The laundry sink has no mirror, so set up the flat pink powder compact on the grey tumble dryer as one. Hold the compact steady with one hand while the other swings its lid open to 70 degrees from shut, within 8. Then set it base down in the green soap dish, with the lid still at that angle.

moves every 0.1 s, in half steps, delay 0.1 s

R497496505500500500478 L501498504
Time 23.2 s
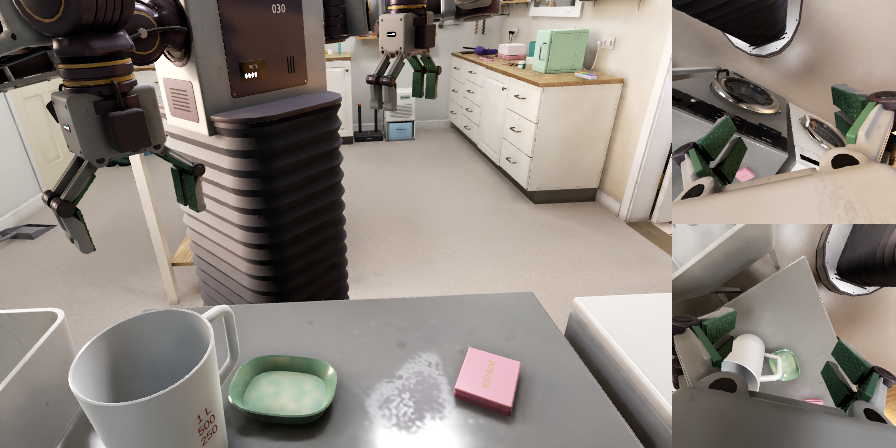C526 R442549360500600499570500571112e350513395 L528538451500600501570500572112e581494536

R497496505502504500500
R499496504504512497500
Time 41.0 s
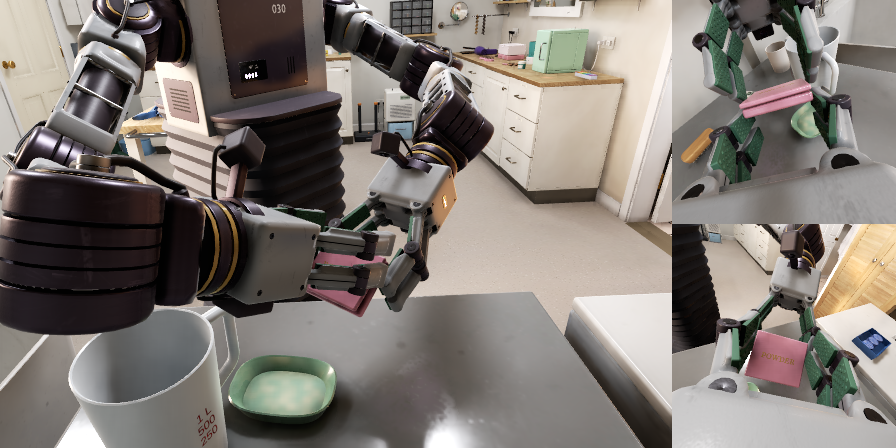C526 R499548342553551567578501438071e408540383 L502562348444546431422500563071e546531489

R504488509470500523500e484460483
R504490511470500525500e490462484
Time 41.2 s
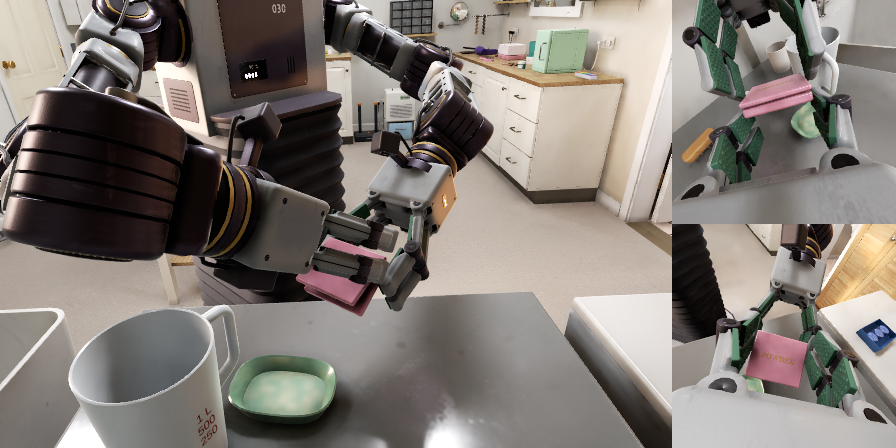C526 R499547343548563560578500437071e405536381 L502562348444547431422500563071e546530489

R506490511470500525500
R506490511470500525500
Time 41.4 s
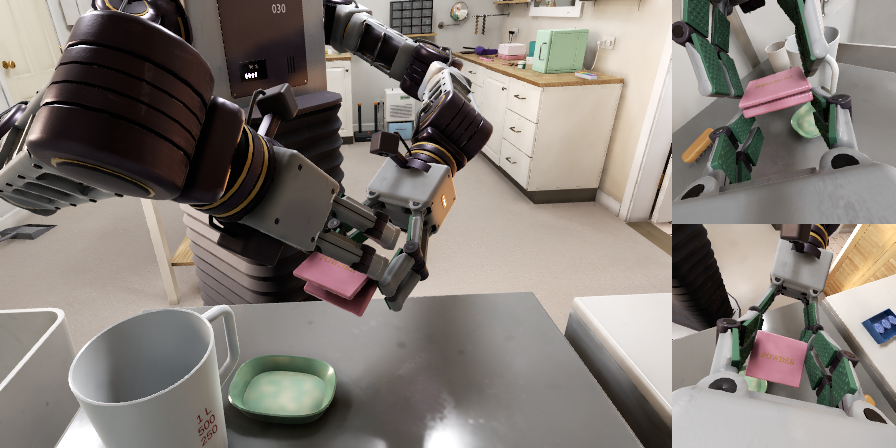C526 R500546344542574552578500437071e404533380 L502562348444547431422500563071e546531489

R507490513472500524500
R507490513472500524500
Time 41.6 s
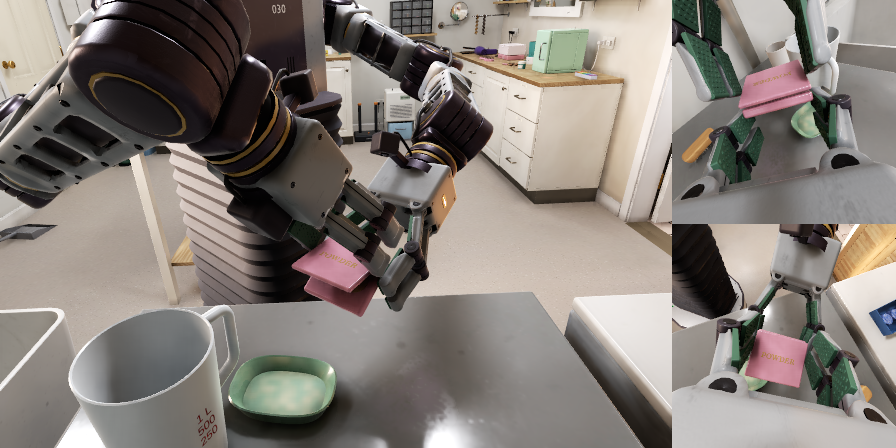C526 R500546344537581545578501437071e404530379 L502562348444547431422500563071e546530489

R507492513472500524500e512464489
R509494512472500524500e514464491
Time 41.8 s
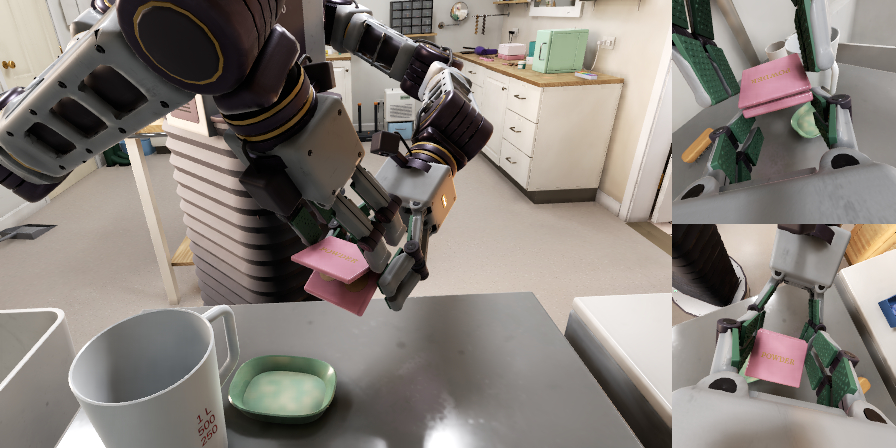C526 R501545345529589536577501437071e405527378 L502562348444547431422500563071e546530489

R509494514472500524500e521472493
R509494514472500524500e521470493
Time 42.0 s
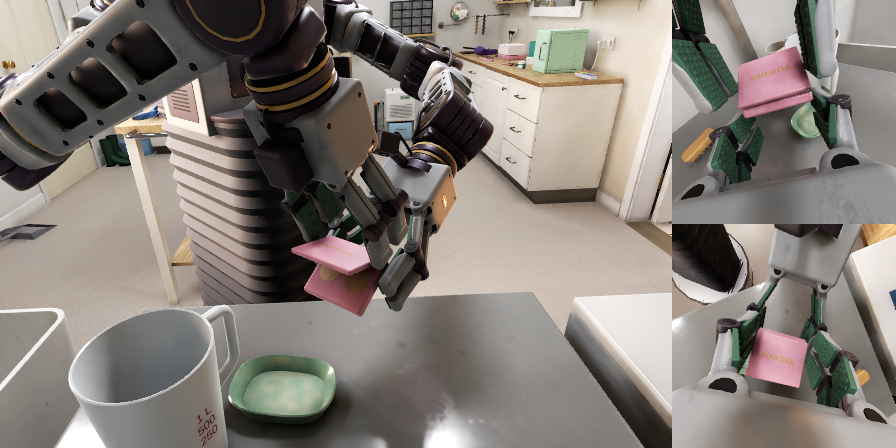C526 R502545346518596523577501436071e406524377 L502562348444547431422500563071e546530489

R509496514472498524500e523466493
R507496515472498522500e523466493
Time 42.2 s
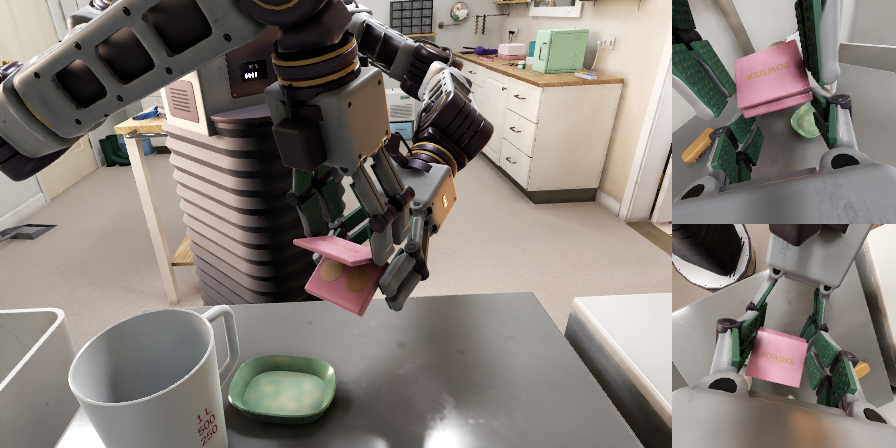C526 R502545347511598515577501437071e407520376 L502562348444547431422500563071e546530489

R507496513476500521500e523466495
R506498511483500516500e522474497
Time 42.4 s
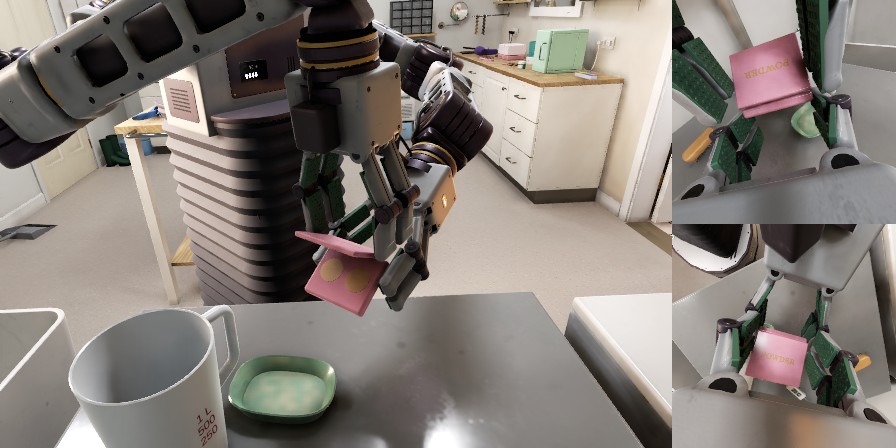C526 R503545347503600504577500436071e409516375 L502562348445547431422500563071e547531489

R504498509490500510500e518482498
hold
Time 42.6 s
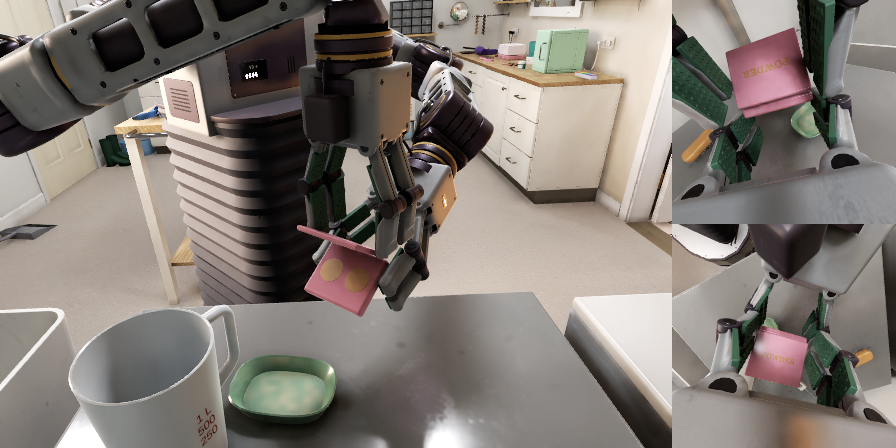C526 R503545348498600499577500436071e410514375 L502562348444547431422500563071e546530488

R502498508
R504496507502498500500
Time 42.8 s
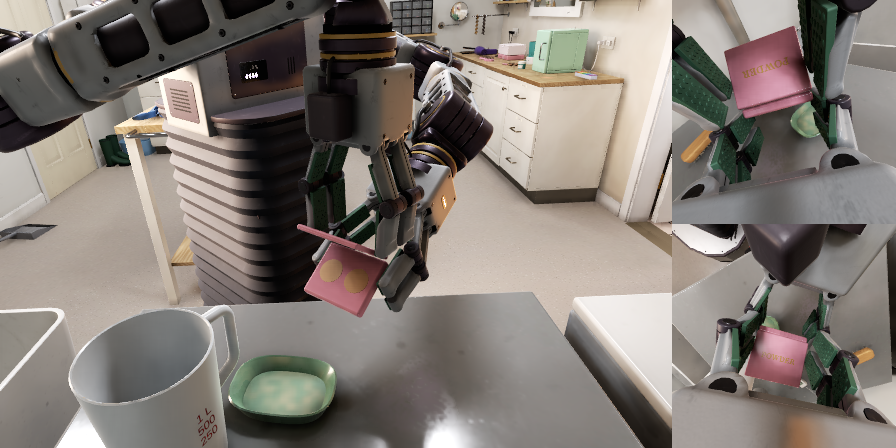C526 R503545348498600499577500436071e410513375 L502562348444547431422500563071e546530488

hold
L499496504500500500500
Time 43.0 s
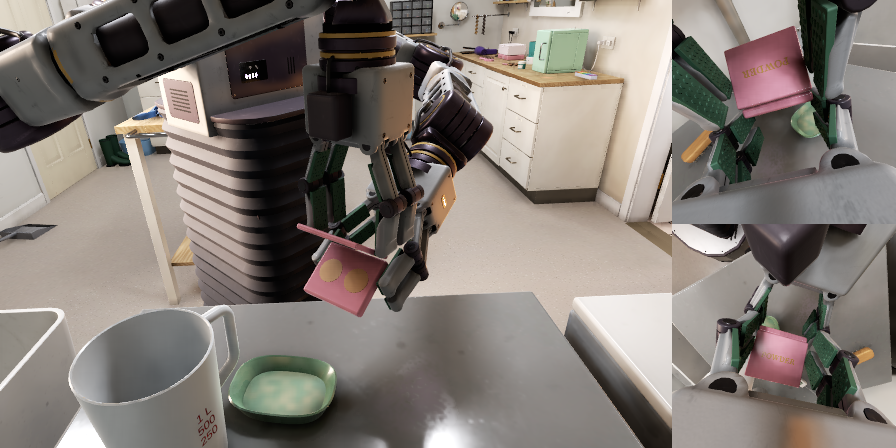C526 R503545348498600498577500436071e410513375 L502562348445547431422500563071e546530489

hold
hold
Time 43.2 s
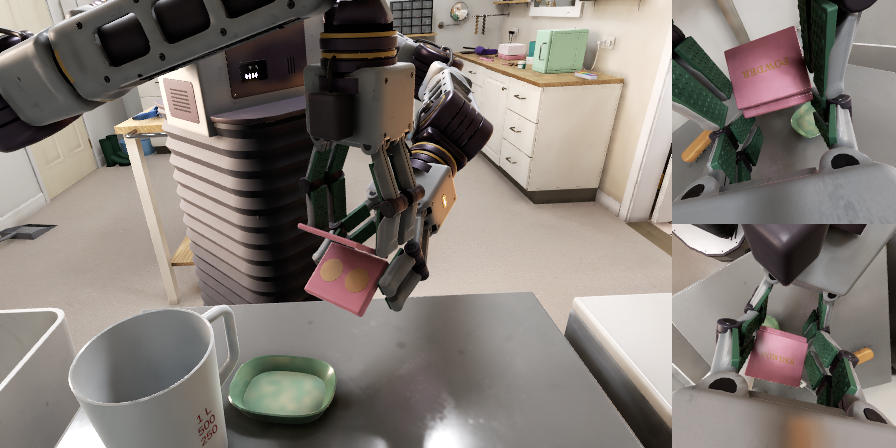C526 R503545348498600499577500436071e410513375 L502562348445547431422500563071e547531489

R501496506
L496494503500500500519
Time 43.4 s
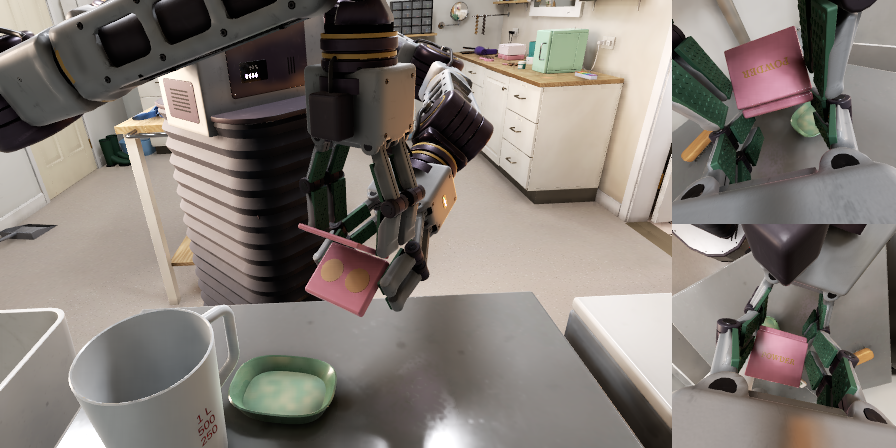C526 R503545348498600499577501436071e410513375 L502562348445547431422500563071e547531489

hold
hold
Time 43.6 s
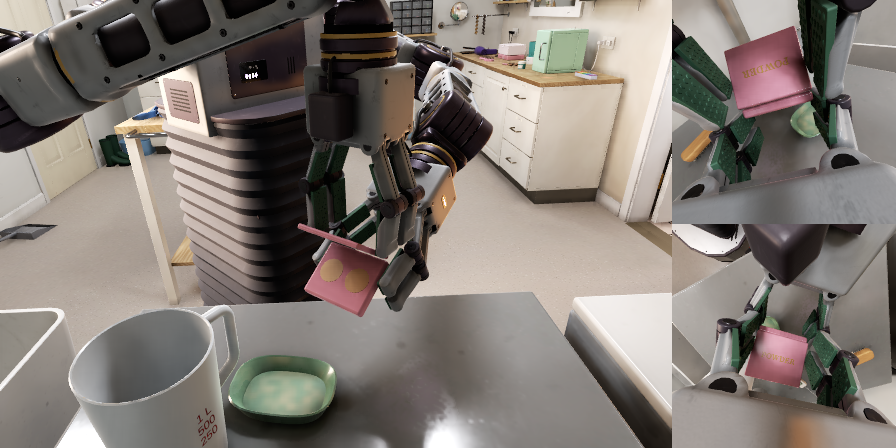C526 R504545348498600499577501437071e410513375 L502562348445547431422500563079e547530489

L501496504
hold
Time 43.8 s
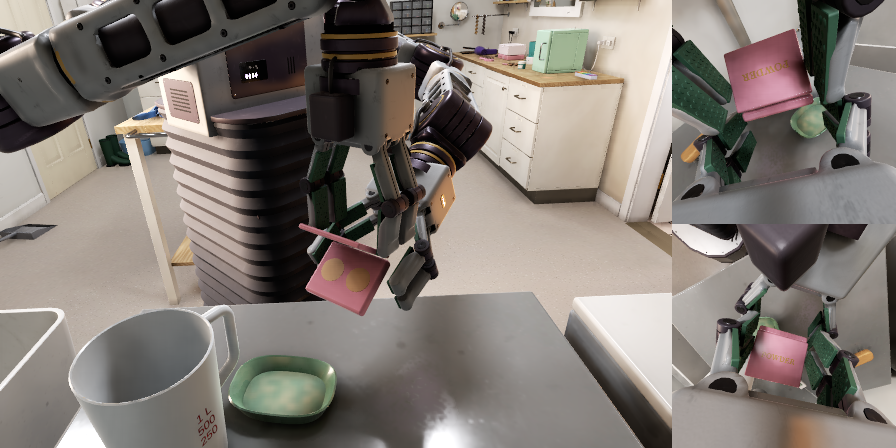C526 R504545348498600499577501437071e410513375 L502562348444547431422500563090e546530489

L507488513
L518478525
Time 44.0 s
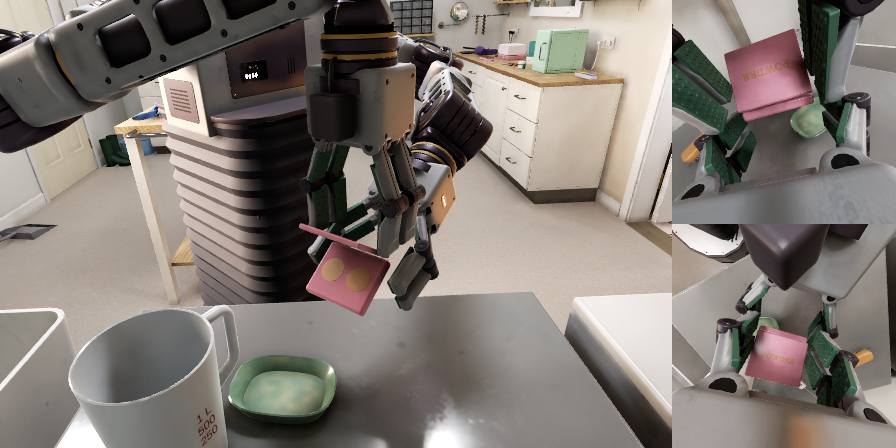C526 R504545348499600499577501437071e410514375 L502561349444547431422500563090e547530489

L531466542
L543460558
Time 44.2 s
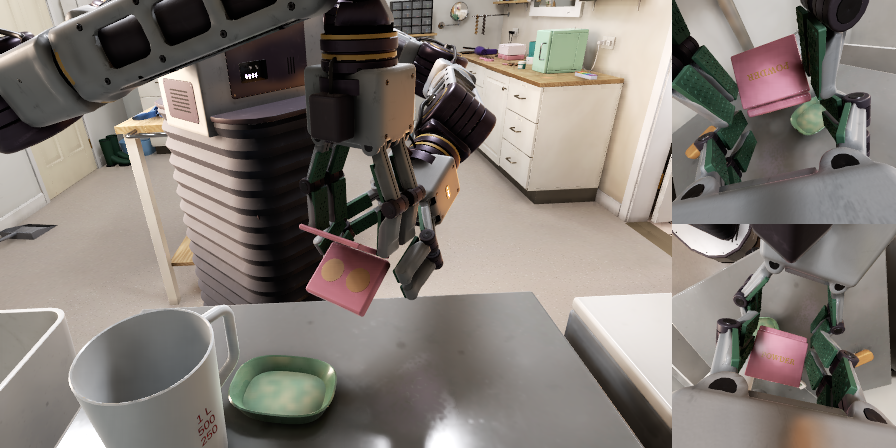C526 R504545348499600500577501437071e410514375 L507557354445547431422500562090e552529493

R497492505498498500500 L548456563
R491490506500494500500e498490498 L548456561
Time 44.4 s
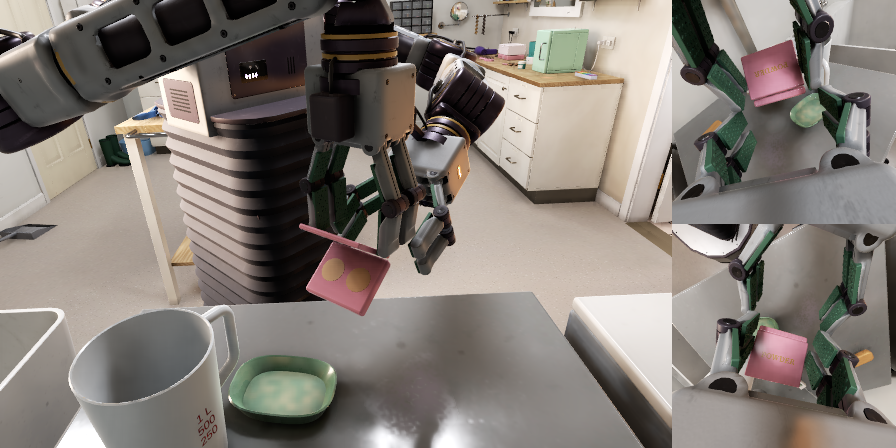C526 R503545348498600499578501438071e410513375 L512553360445547431422500562090e559528499

R481484508500486500500e485478497 L537464547500502500500
R471480508500478500500e473478498 L523476532
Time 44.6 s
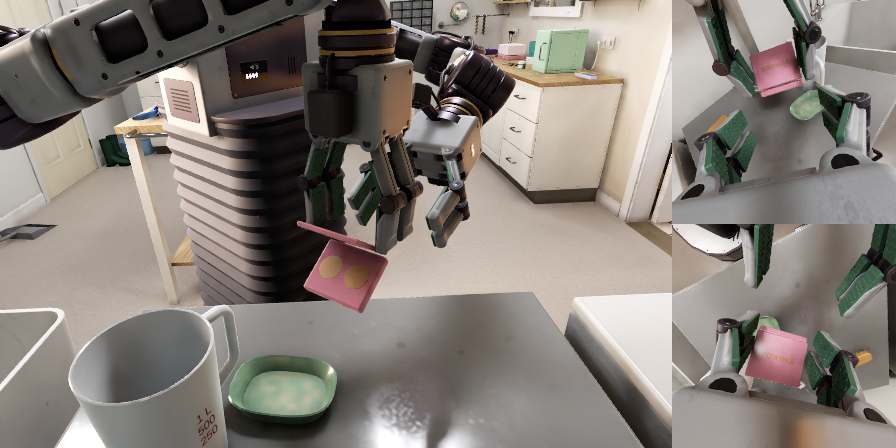C526 R502544349498600499581501441071e408511375 L515551364445547431422500562090e563527504

R461480510500472500500e465488499 L510486518
R453488512502468500500e465502501
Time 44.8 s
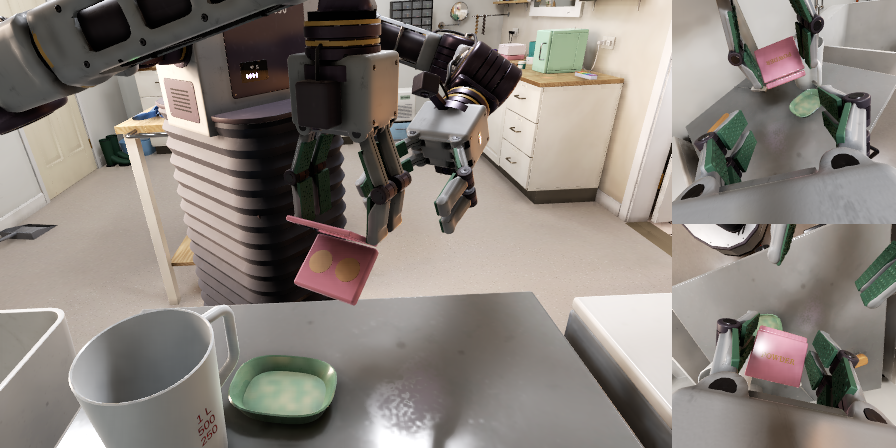C526 R498542350499600499586500449071e403510375 L516549366445547431422500563090e564527505

R454502514502466500500e460504502
R456520515502466500500
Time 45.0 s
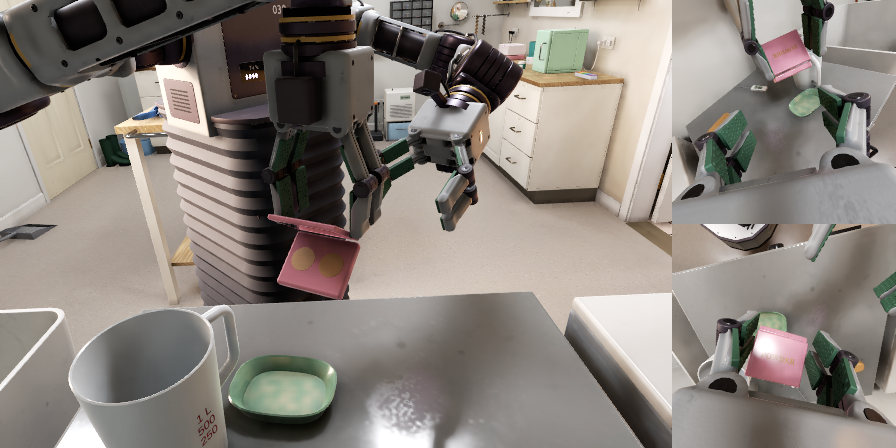C526 R493542350500600499592500461071e398510375 L516549366444547431422500563090e564526506

R460546515502468502500
R468560511502470500500
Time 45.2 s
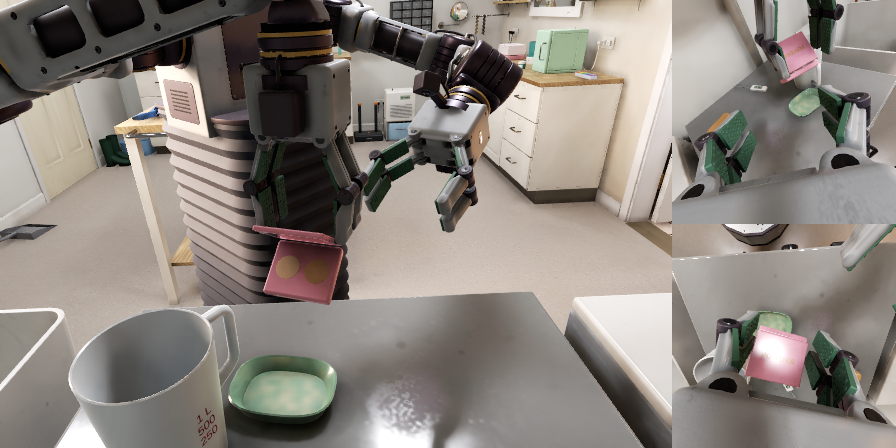C526 R489547352499600500596501472071e393511375 L516549366444547431422500563090e564527506

R475570509500476500500
R483568508500484500500
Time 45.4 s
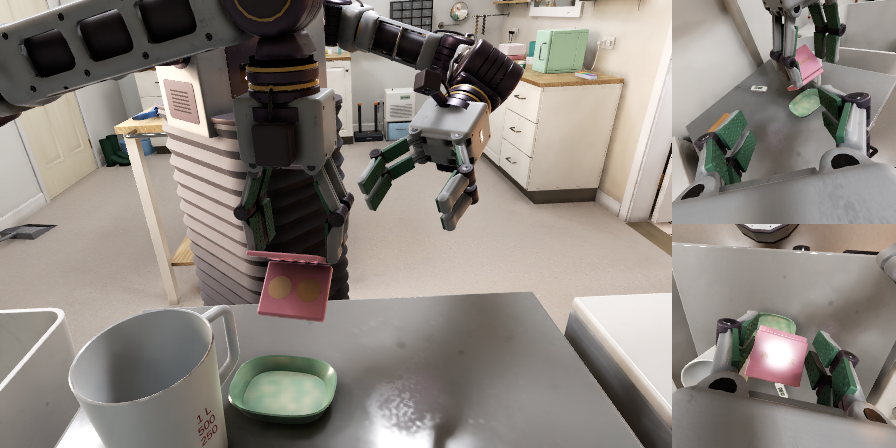C526 R486555352499600500598501481071e389513376 L517549366444547431422500563090e564527506

R491556506
R495544505500498500500
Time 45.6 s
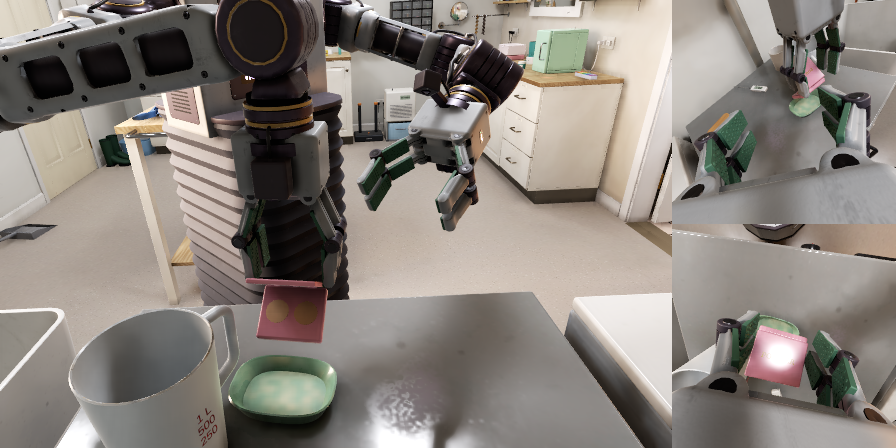C526 R485562353499600500599501484071e388515377 L516549366444547432422500563090e564527506

R499530504
R499518504
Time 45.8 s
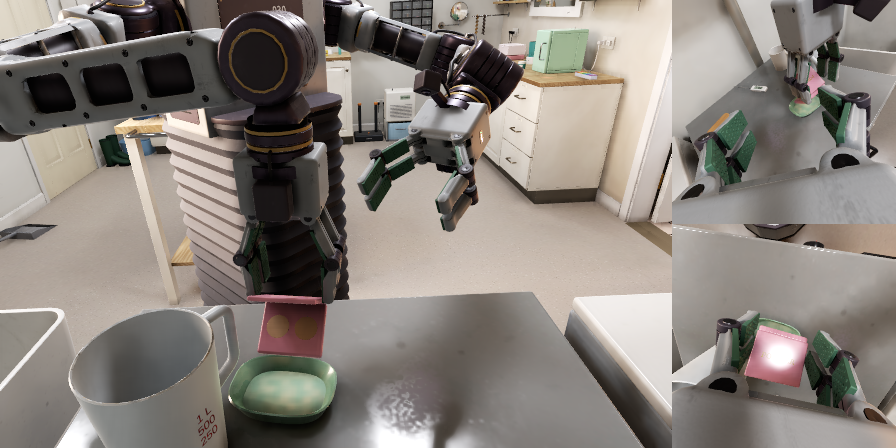C526 R485566353499600500599501485071e387516377 L516549366444547432422500563090e564527506

R498506502
hold
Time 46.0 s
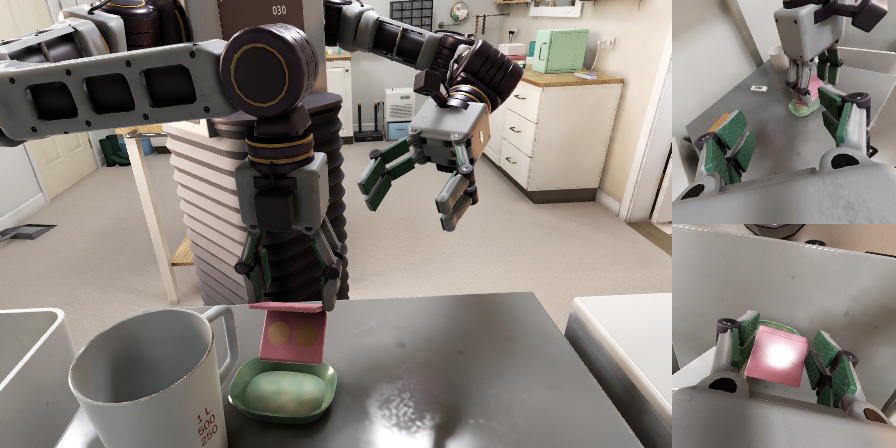C526 R485567353499600500599501485071e387516377 L516549366444547432422500563090e564527506

hold
hold
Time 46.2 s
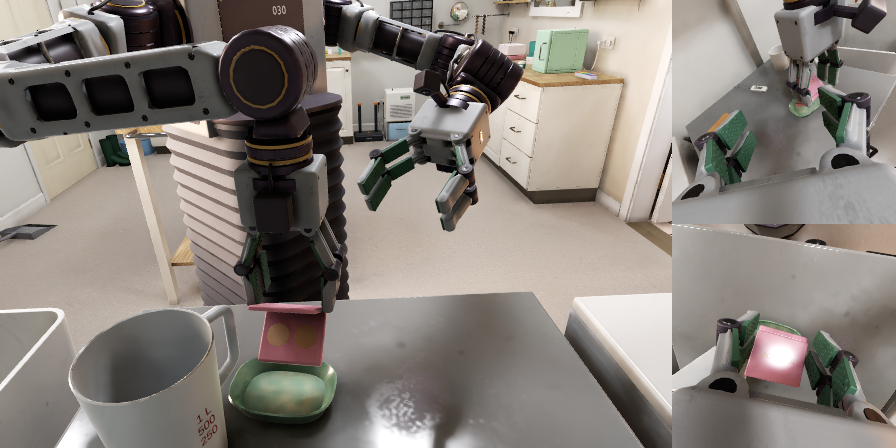C526 R485567353499600500599501485071e387516377 L516549366444547432422500563090e564527506

hold
hold
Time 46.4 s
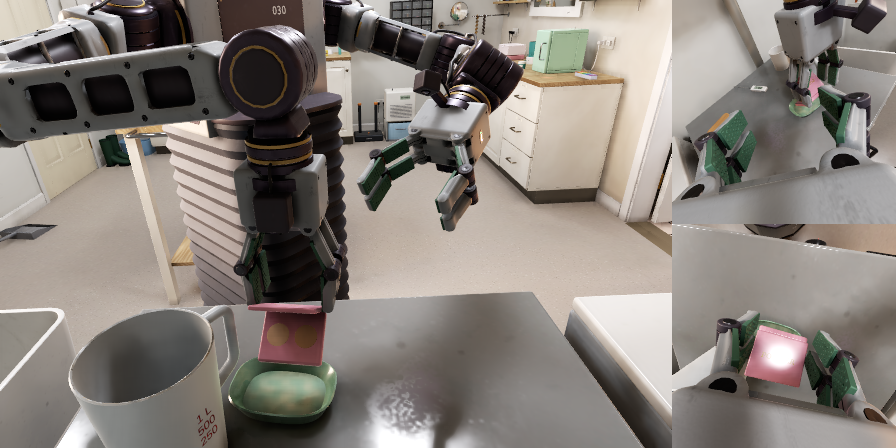C526 R485567353499600500599501485071e387516377 L516549366444547432422500563090e564527506

hold
R501496504
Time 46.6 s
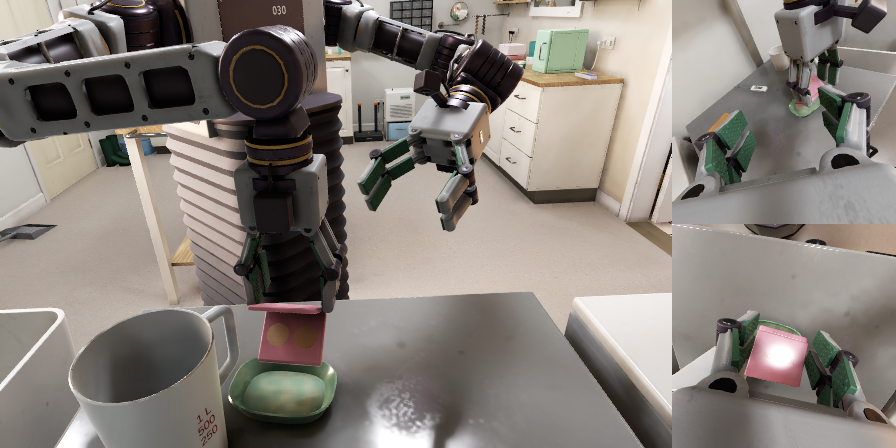C526 R485567353499600500599501485071e387516377 L517549366444547432422500563090e564527506

R503496504
hold
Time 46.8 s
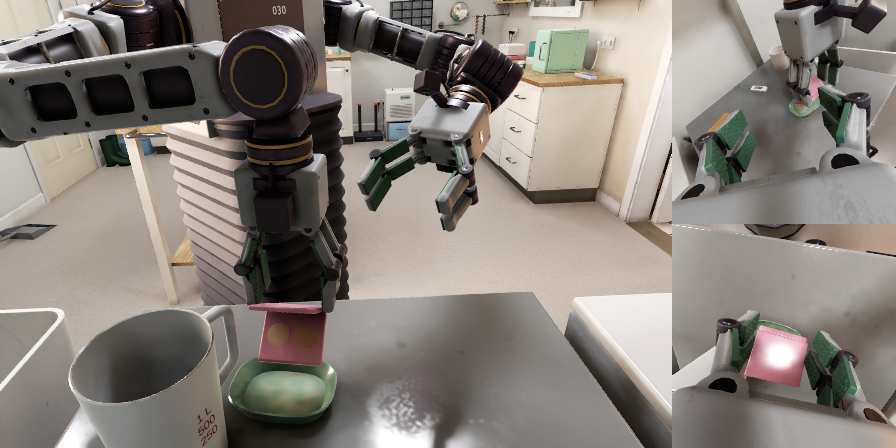C526 R485567353499600500599501485071e387516377 L516549366444547432422500563090e564527506

hold
hold
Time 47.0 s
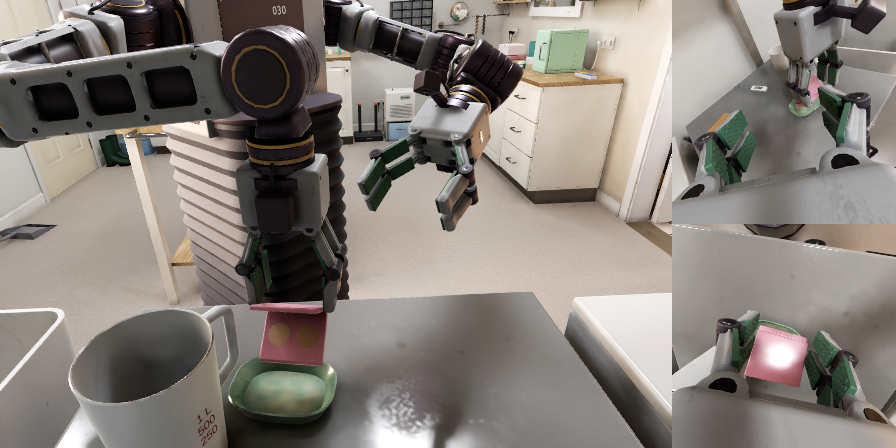C526 R485567353499600500599501485071e387516377 L517549366444547432422500563090e564527506

R495504503496500501500
R490512500492500502500
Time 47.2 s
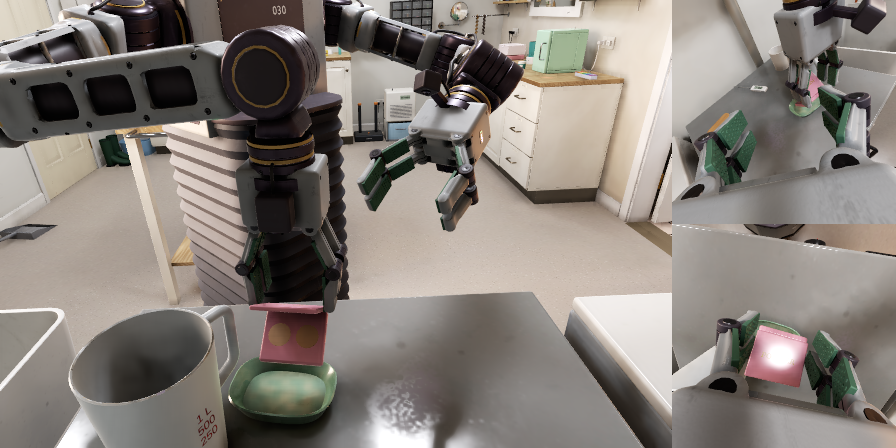C526 R484568353499600498599501485071e387516377 L517549366444547432422500563090e564527506

R489524498488500501500
R489532496486502501500
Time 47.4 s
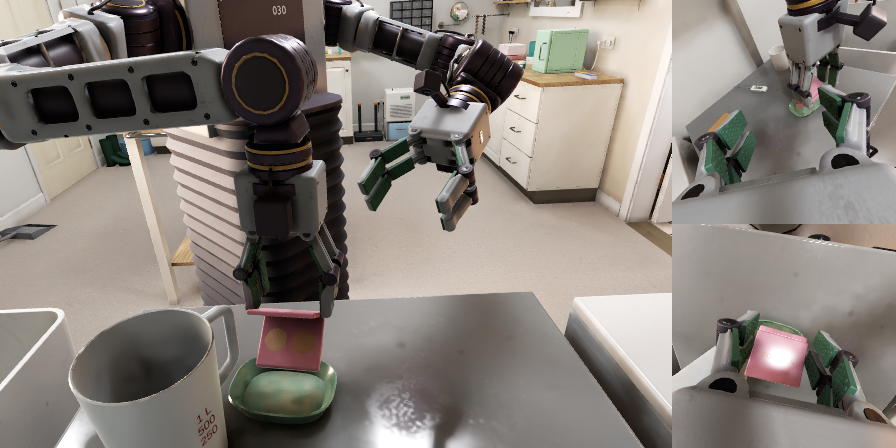C526 R483570352499600495599501485071e385517378 L516549366444547432422500563090e564527506

R492538500486502503500
R494534501488500502500
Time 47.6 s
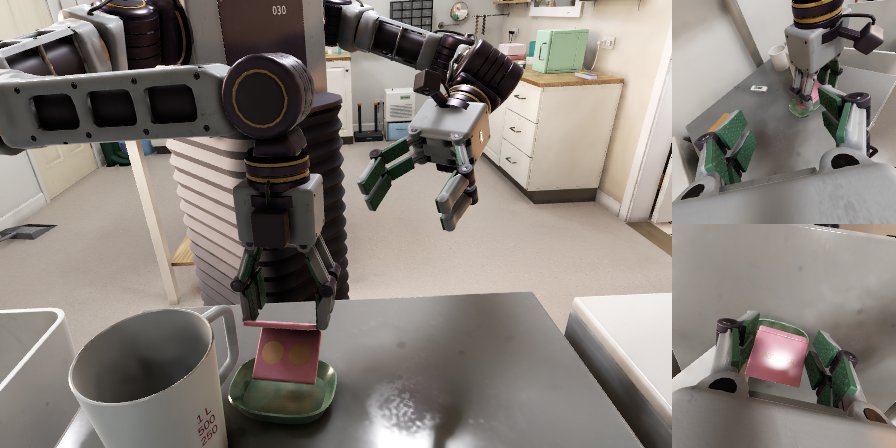C526 R482576352497599489599501484071e385518378 L516549366444547432422500563090e564527506

R498524502490498502500
R498514502492500500500
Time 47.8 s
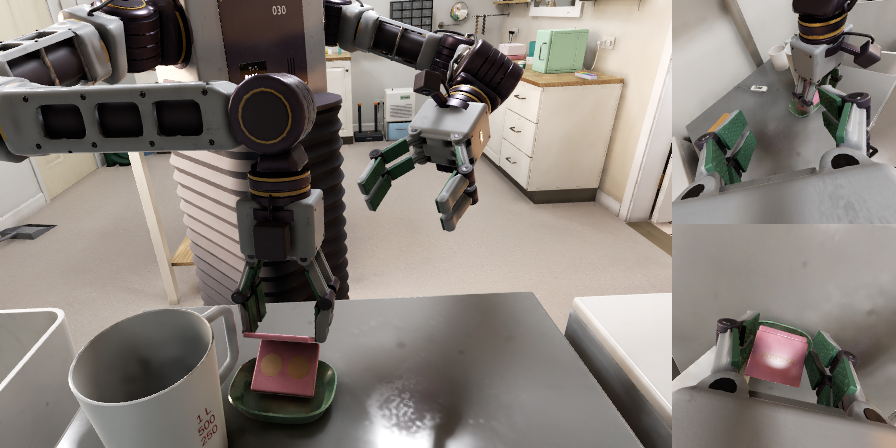C526 R482578351497599486599501484071e384518378 L517549366444547432422500563090e564527506

R500508502490500500500
R498508500484500503500
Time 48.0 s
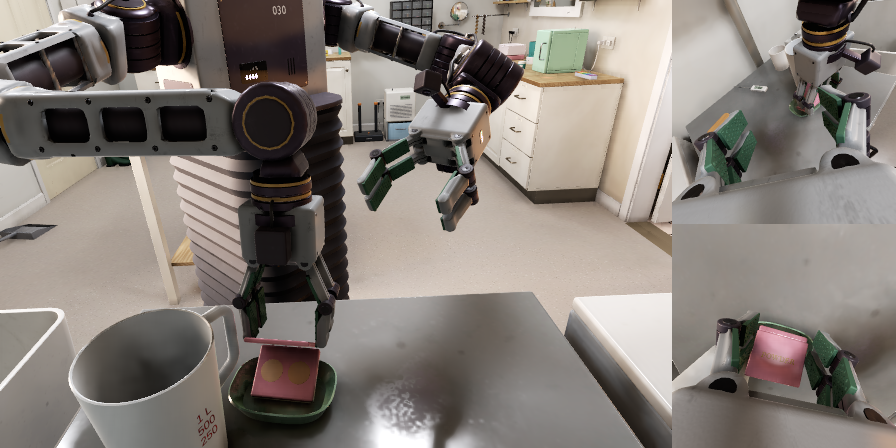C526 R482579351497599483599500484071e384519378 L517549366444547432422500563090e564527506

R498508502480500504500
R501508504478500503500
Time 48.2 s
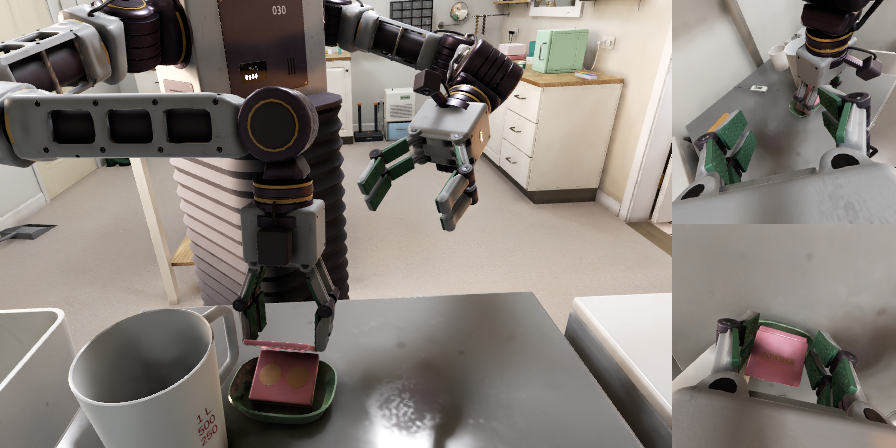C526 R482580351496597476599501484071e384519378 L516549366444547432422500563090e564527506

R501510504476500503500
R501510506477500505500
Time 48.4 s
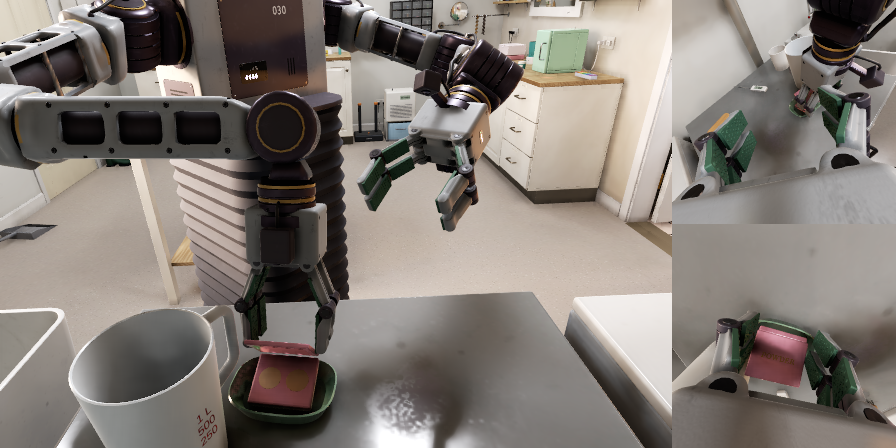C526 R482582351495595468599500484071e385520378 L516549366444547432422500563090e564527506

R499510506477500505500
R499510506478500503500
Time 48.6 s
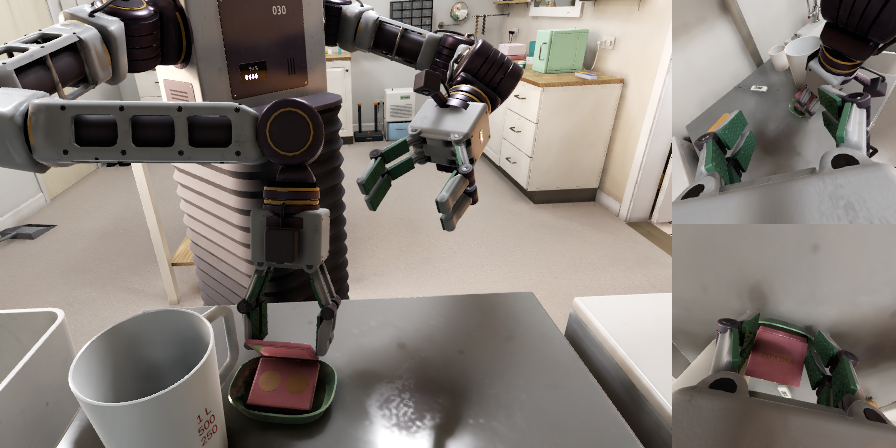C526 R482583352493591459599500484071e386521378 L517549366444547432422500563090e564527506

R499506506484500503500
R499502506490500502500
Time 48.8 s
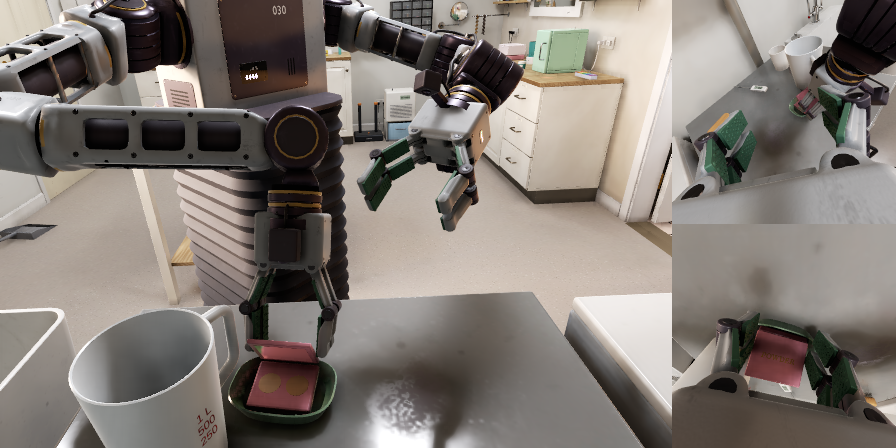C526 R482584352492588454599501484071e386521378 L516549366444547432422500563090e564527505

hold
hold
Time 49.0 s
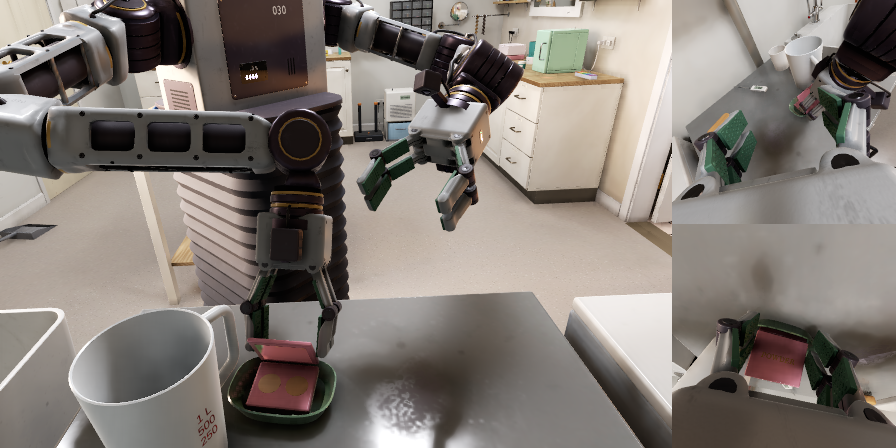C526 R482584352492588453599500484071e386522378 L516549366444547432422500563090e564527505

hold
R501498504500500500515
